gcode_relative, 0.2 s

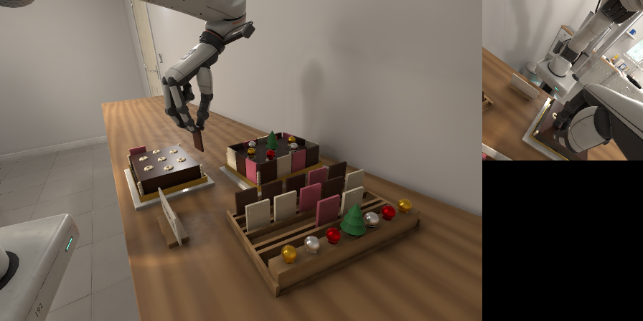R 510 200 966, -1 0 -100, -98 -19 1, 1, tips 22 54 177, 34 75 179, 9 77 178, -15 61 79, -31 59 72. Camera 438 -406 1121, 27 87 -41, 94 -33 -6

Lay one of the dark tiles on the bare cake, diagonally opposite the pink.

G91 G1 X-5.0 Y0.9 Z-11.6 A-0.8 B1.3 C-1.5 S0.0
